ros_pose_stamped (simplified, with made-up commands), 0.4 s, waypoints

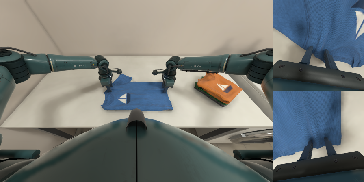R 508 -191 815, 0 0 -100, 100 0 0, 37. L 515 183 814, 0 -1 -100, -100 -1 0, 36. Base. Head 0 52. Camera 104 0 1306, 62 0 -79, 0 -100 0
right_pose: {position: {x: 0.5080, y: -0.1914, z: 0.8145}, orientation: {x: 0.707, y: 0.707, z: -0.002, w: 0.001}}
right_gripper: {position: 0.0366}
left_pose: {position: {x: 0.5145, y: 0.1835, z: 0.8145}, orientation: {x: 0.710, y: -0.704, z: 0.003, w: 0.001}}
left_gripper: {position: 0.0363}
base: {forward: 0.0000, left: 0.0000, turn_left: 0.000}
head: {pan: 0.001, tilt: 0.907}

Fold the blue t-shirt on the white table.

right_pose: {position: {x: 0.5080, y: -0.1913, z: 0.8115}, orientation: {x: 0.707, y: 0.707, z: -0.002, w: 0.000}}
right_gripper: {position: 0.0305}
left_pose: {position: {x: 0.5144, y: 0.1834, z: 0.8125}, orientation: {x: 0.710, y: -0.704, z: 0.003, w: 0.001}}
left_gripper: {position: 0.0302}
base: {forward: 0.0000, left: -0.0001, turn_left: 0.000}
head: {pan: 0.002, tilt: 0.905}
